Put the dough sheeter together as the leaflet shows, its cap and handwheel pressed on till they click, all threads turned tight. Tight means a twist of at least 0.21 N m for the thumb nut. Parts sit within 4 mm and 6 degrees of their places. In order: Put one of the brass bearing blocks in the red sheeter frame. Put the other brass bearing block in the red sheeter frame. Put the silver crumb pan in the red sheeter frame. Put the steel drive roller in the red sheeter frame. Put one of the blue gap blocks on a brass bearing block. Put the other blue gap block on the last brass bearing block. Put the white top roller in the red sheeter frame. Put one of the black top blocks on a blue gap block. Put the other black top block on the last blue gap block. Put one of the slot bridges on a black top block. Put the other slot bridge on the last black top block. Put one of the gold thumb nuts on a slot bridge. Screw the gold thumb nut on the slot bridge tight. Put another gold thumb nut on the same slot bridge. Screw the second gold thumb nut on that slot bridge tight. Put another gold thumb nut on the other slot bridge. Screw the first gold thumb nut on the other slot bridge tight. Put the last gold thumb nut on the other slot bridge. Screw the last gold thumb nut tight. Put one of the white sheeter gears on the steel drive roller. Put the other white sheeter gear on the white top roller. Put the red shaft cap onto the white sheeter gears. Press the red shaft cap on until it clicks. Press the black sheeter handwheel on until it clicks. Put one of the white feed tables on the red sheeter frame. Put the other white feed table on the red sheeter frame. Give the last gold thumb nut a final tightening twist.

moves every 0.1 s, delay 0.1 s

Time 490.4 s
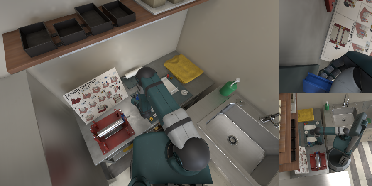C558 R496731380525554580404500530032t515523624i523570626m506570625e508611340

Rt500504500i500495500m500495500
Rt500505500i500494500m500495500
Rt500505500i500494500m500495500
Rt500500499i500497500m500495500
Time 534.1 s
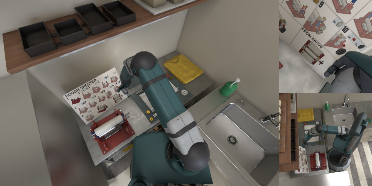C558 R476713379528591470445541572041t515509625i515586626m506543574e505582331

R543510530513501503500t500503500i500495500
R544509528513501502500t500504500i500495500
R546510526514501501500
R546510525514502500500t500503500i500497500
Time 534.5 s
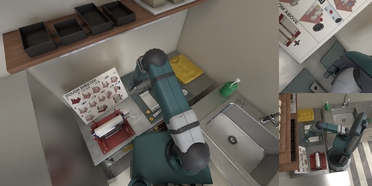C558 R494718393524596488445524580035t515512625i515581625m506543574e516584337

R547510524513502499500t500504500i500494500
R547510523513502498500t500512498i501487498m500500497
R547510523514502497500t500502500i500498500m500500501
R539508519512502497500i500504500m500500501
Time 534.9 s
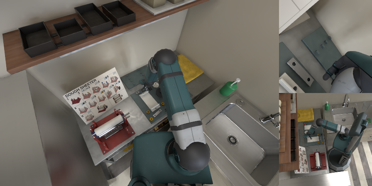C558 R513722404525597506447508585024t515519624i515572625m506543573e526588342

R520504510
R506501502
hold
hold
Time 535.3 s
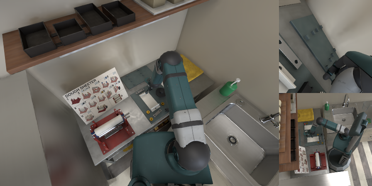C558 R523724409527595516449500586027t515518625i515576625m506543574e532592344

R502512501
R503523501
R503526501501500499500
R502522501
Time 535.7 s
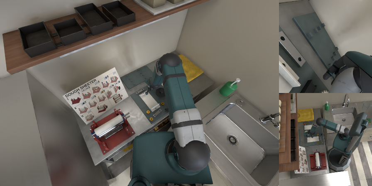C558 R524729410528595516449500586027t515518625i515576625m506543574e532597345

R502516500
R502510500
R501505501
R500502500
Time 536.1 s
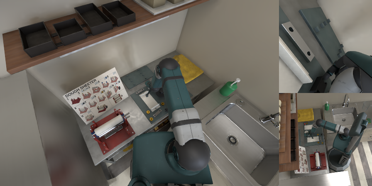C558 R525736410528594517449500586027t515518625i515576625m506543574e532604346

hold
Rt500506500i500496501
hold
Rt500506500i500496500
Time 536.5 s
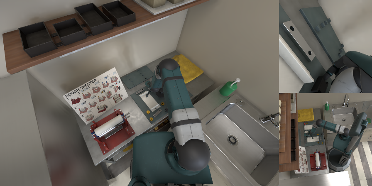C558 R525737410528594517449500586024t515521625i515575626m506543574e532604346

Rt500505500i500494500
Rt500504500i500494500
Rt500504500i500495500
Rt500505500i500494500
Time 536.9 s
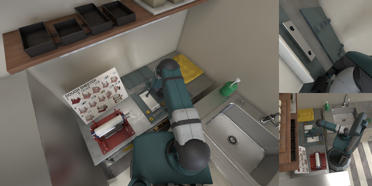C558 R525737410528594517449500586014t515526625i516568626m506543574e532604346

Rt500505500i500494500
Rt500502500i500499500
Rt500504498i500495498m500500499
Rt500505498i500494498m500500497
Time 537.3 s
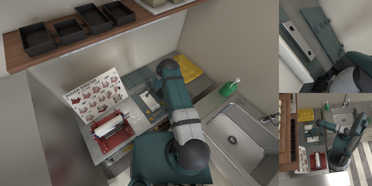C558 R525737410528594517449500586011t515529625i515566626m506543574e532604346

Rt500506498i501493498
Rm500500497
Rt500506499m500500497
Rm500500497
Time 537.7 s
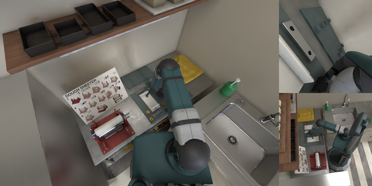C558 R525737410528594517449500586010t515529624i516565625m506544570e532604346

R500500500500499499500
R500500499503493495500m500500497
R500501498507487490500
R499502497510485488500
R499503496511485487500
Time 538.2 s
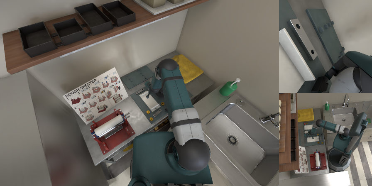C558 R525737410533591525440500580010t515529624i516565625m506544567e532605346

R499503497512486487500
R499504497512487488500
R500504497513488488500
R500505496514490488500
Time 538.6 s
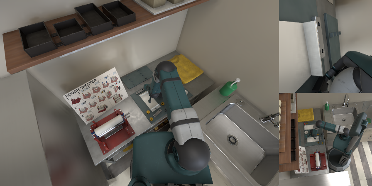C558 R525737410542578547425500566010t515530624i515565625m506544566e530608346

R500504497509494493500
R501503498503498497500
hold
hold
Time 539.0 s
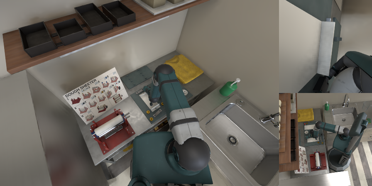C558 R525737409544565561419500558010t515530624i515566625m506544566e530613347

R500500500500500500500
hold
hold
hold
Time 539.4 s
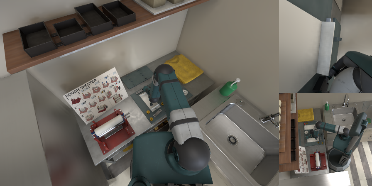C558 R525737409544565562419500558010t515530624i515566625m506544566e529613346

R500500500
hold
hold
hold
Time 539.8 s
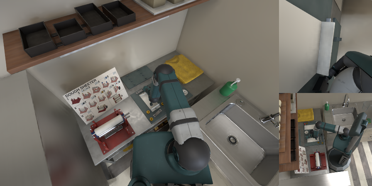C558 R525737409544565562419500558010t515530624i515566625m506544566e529613346

hold
Rt500502500i500497500
Rt500499500i500501500
Rt500498500i500502500
Rt500496500i500504500
